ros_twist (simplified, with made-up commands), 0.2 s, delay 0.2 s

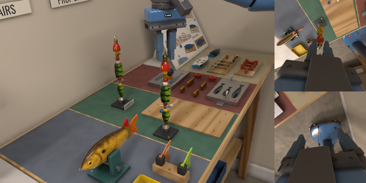R 496 32 122, 0 0 -100, 0 -100 0, 94. L 559 620 257, 0 0 -100, -39 -92 0, 21. Base. Camera 66 1063 489, 73 -51 -46, -60 -80 -6

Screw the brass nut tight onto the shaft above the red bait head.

right_twist: {linear: {x: 0.000, y: 0.000, z: 0.000}, angular: {x: 0.00, y: 0.00, z: 0.00}}
right_gripper: {position: 0.094}
left_twist: {linear: {x: 0.002, y: -0.001, z: -0.002}, angular: {x: 0.00, y: 0.00, z: 2.08}}
left_gripper: {position: 0.021}
cmd_vel: {linear: {x: 0.000, y: 0.000}, angular: {z: 0.00}}
